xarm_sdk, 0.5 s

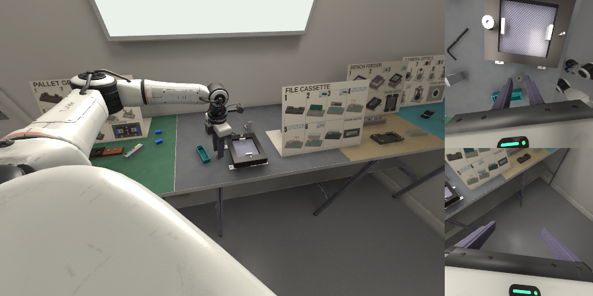R 326 -327 324, 56 4 -83, 0 -100 -5, 128. L 484 327 45, 0 0 -100, -46 -89 0, 34. Base. Head 36 45. Camera 135 48 513, 57 42 -71, 59 -80 0
right.set_servo_cartesian([326.3, -327.5, 323.5, -176.5, -33.7, -1.9])
right.set_gripper_position(850)
left.set_servo_cartesian([483.9, 327.1, 45.2, -179.9, 0.0, -27.2])
left.set_gripper_position(228)
base.move(0.0, 0.0, 0.0)
head.move(36.4, 45.0)

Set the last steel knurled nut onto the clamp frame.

right.set_servo_cartesian([326.4, -327.6, 323.7, -176.5, -33.7, -1.9])
left.set_servo_cartesian([483.3, 326.7, 27.1, -179.9, 0.0, -27.4])
base.move(0.1, 0.0, 0.0)
head.move(36.3, 44.9)
